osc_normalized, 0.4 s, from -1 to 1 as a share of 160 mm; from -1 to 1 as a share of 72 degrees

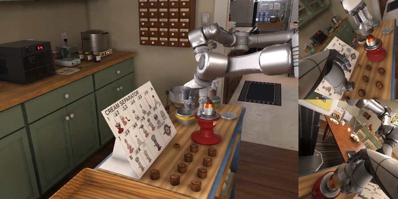R 535 64 291, 0 0 -100, -65 76 0, 64, tips 12 9 134, 26 89 135, 7 89 135, -11 47 60. L 527 312 266, 0 0 -100, -77 64 0, 46, tips 13 -19 133, 26 -82 135, 7 -81 135, -11 -43 71. Base. Camera 267 1254 679, 41 -84 -35, -90 -43 -2

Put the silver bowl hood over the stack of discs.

[-0.002, 0.001, -0.155, -0.007, 0.008, 0.000, 0.05, 0.000, 0.000, 0.000, 0.000, 0.000, 0.000, 0.000, 0.000, 0.000, 0.000, 0.000, 0.000, 0.000, 0.000, 0.000, 0.000, 0.000, 0.000, 0.11, 0.000, 0.000, 0.000, 0.000, 0.000, 0.000, 0.000, 0.000, 0.000, 0.000, 0.000, 0.000, 0.000, 0.000, 0.000]
